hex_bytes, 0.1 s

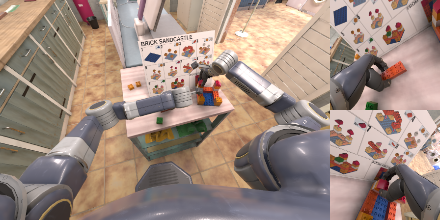R 217 462 490, 0 100 1, 9 -1 100, 25, tips 14 26 124, 23 66 125, 6 66 125, -10 43 56, -22 42 51. L 30 519 363, 0 100 0, 39 0 -92, 26, tips 15 -26 124, 24 -67 125, 7 -67 125, -10 -40 63, -21 -40 57. Base. Camera 1390, 0 84 54, 100 0 0

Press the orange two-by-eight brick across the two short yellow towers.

7FC7FB806800800800E4280F80180B8008008008008008008008008008008008007FD7FF7C4800800800E318008008007FB81080580080080080080080080A7F27EC800800800
